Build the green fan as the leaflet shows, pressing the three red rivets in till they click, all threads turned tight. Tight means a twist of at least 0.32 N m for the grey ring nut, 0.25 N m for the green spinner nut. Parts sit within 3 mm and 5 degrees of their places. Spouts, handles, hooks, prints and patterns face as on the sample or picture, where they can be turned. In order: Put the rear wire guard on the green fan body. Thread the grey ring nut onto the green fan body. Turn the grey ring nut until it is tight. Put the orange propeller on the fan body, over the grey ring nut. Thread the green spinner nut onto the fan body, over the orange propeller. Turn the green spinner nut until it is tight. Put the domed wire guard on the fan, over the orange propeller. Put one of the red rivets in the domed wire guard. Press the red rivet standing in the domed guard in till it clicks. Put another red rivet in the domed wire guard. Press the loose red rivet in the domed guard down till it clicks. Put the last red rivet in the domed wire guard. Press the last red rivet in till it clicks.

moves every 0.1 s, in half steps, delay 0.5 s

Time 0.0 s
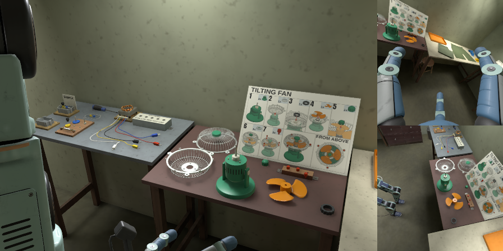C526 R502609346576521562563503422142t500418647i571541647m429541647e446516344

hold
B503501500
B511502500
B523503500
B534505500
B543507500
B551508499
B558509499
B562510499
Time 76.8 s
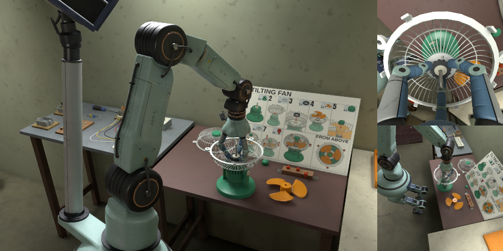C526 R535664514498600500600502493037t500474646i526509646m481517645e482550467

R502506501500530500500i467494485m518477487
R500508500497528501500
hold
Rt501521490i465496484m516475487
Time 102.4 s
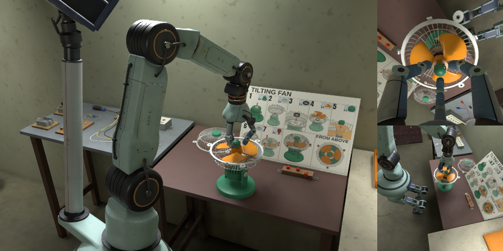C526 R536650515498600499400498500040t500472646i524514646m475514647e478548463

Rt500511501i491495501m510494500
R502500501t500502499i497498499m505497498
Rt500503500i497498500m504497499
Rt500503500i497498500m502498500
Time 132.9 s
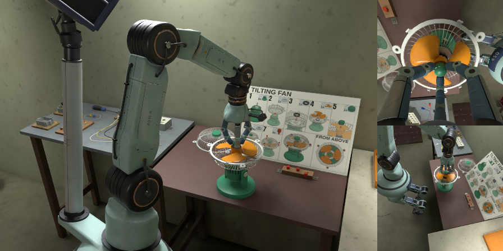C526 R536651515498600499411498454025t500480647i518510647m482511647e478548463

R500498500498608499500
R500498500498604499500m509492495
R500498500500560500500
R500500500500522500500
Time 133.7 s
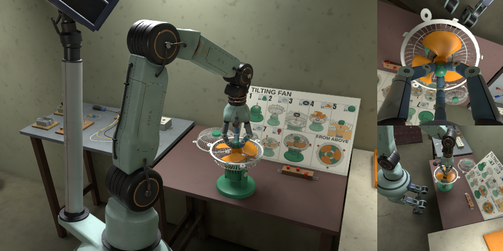C526 R536651515498600499425500566023t500481646i518509646m483510646e478548463

R500500500501606498500
R502498501501608498500
R502498501500608500500
R500500500500602500500i486498494
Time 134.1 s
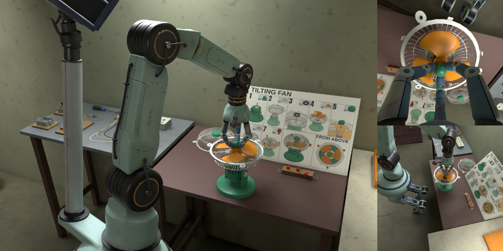C526 R536651515498600499431500573023t500481646i518509646m483510646e478548463

R500498500500562500500i485500494m506490496
R499498502500524500500i483501494
Ri483502494m504488496
hold
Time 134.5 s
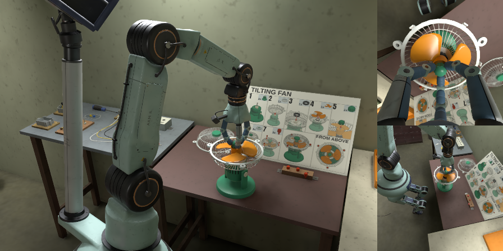C526 R536651515499600499505501600022t500481646i518507646m485511646e478548463

Ri483503494m504487496
hold
hold
hold
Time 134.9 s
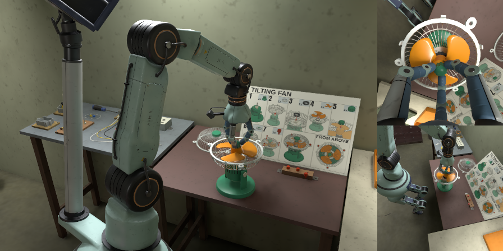C526 R536652515498600499541502591022t500481646i519506646m486512646e478548463

Rt501507497i483501494m505487495
hold
Rt501510495i480499491m509485492
R501500498500506500500t501519490i470493482m520480483
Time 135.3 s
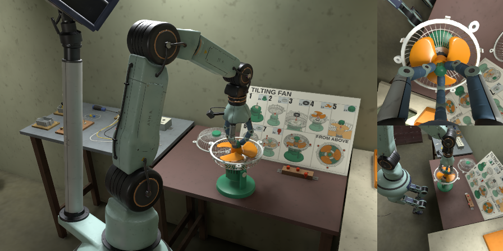C526 R536651515498600499541502591022t500481646i518508646m485511646e478548463

R501500498500512500500t501526484i464487473m529476474
R500500500500516500500t501526484i463487473m529476474
R500500500500516500500t501527483i463486472m530476473
R500500500500514500500t501528482i462486470m531475471
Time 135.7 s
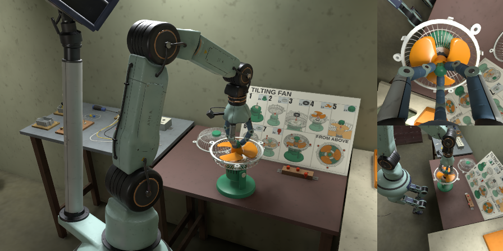C526 R536651515499600499541502591022t500481646i518508646m484510646e478548463

R500500500500514500500t501528482m532475470
R500500500500510500500t501528482i461485469
hold
hold
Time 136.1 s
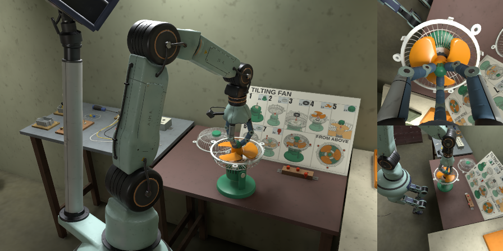C526 R536652515499600499548502587020t500482645i516508645m485510645e478548464

hold
R500500500500518500500
R500500500500530500500
R500500500500522500500
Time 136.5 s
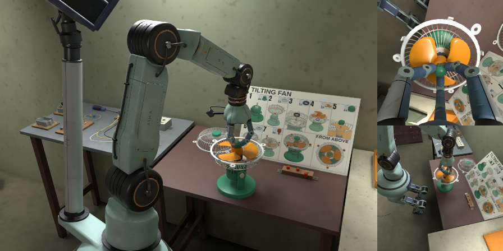C526 R536652515499600499555502584020t500483645i516508645m485510645e478548464

hold
hold
hold
hold
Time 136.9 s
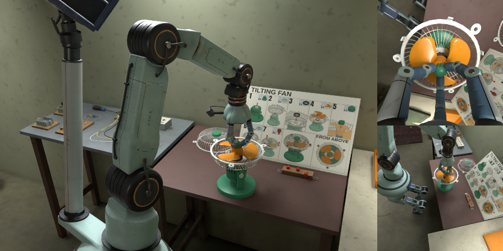C526 R536652515499600499561502579020t500483645i516509645m485510645e478548464

R500500500500518500500
R500500500500530500500
R498500499500522500500
hold
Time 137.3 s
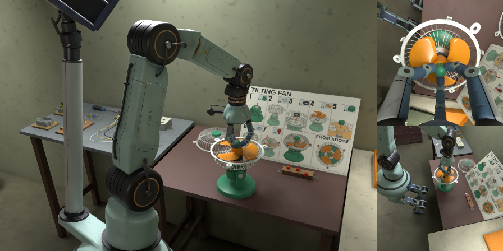C526 R536652515499600499566502575020t500483645i516509645m485510645e478548464

hold
Rt501527483i461486469m531474470
hold
R500500500500508500500
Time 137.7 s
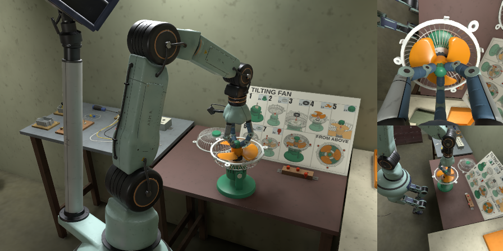C526 R536652515499600499575502566020t500483645i517508645m485510645e478548464

R500500500500522500500
R500500500500528500500
hold
hold
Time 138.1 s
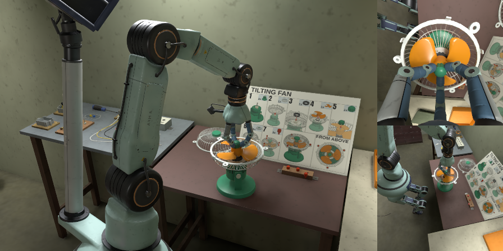C526 R536652515499600499576502565020t500483645i516509645m484509645e478548463

hold
hold
R500500500500518500500
R500500500500530500500
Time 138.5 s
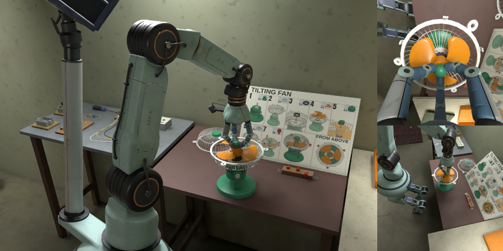C526 R536652515499600499584502555020t500483645i516509645m485510645e478548463

R500500500502522501500
hold
R500500500500504500500
hold
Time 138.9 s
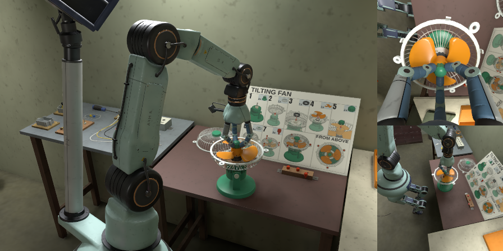C526 R536652515499600499585502553020t500483645i516509645m484509645e478548463

hold
hold
hold
R500500500500516500500
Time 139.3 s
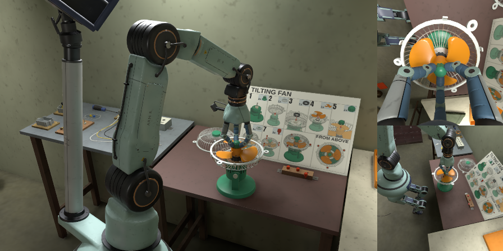C526 R536652515498600499591502542020t500483645i516509645m485510645e478548463

R500498500500530500500
R500498500500522500500
hold
hold
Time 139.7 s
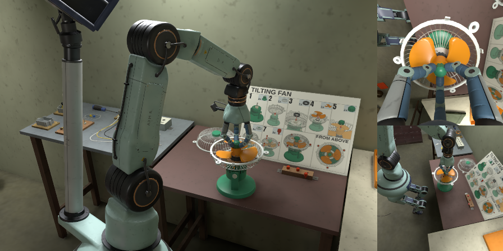C526 R536652515499600499591502542020t500483645i516509645m484509645e478548463

hold
hold
R500500500500518500500
R500500500500530500500
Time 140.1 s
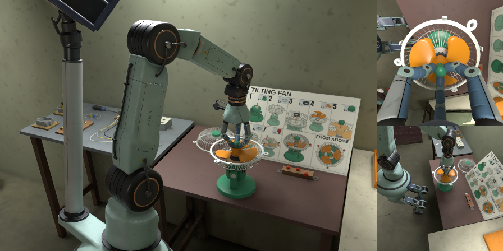C526 R536652515499600499596502529020t500483645i516509645m484509645e478548463

R500500500500522500500
hold
hold
hold
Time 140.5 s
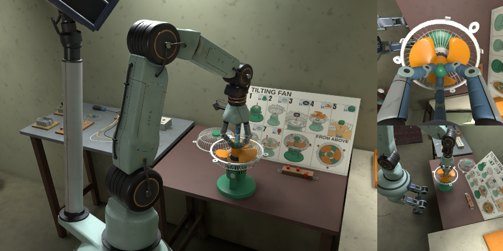C526 R536652515499600499596502527020t500483645i516509645m484509645e478548463

hold
R500500500500516500500
R500500500500530500500
R500500500500522500500
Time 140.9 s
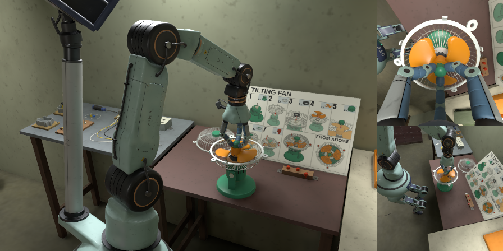C526 R536652515499600499599502515020t500483645i516509645m484509645e478548463

hold
Rt501527483i461487470
hold
hold
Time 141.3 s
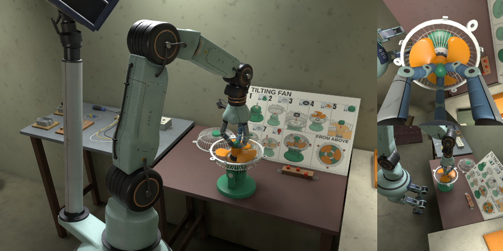C526 R536652515499600499599502511020t500483645i516509645m484509645e478548464

hold
hold
hold
hold
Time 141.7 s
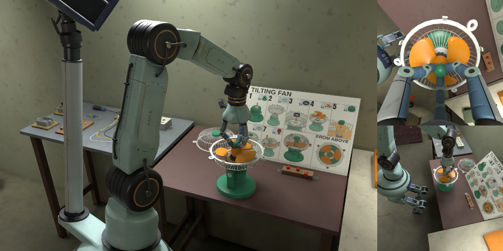C526 R536652515499600499600501502020t500483645i516509645m484509645e478548464

Rt501527483i462485470m533475469
hold
R501500498500506500500
R501502498500514500500
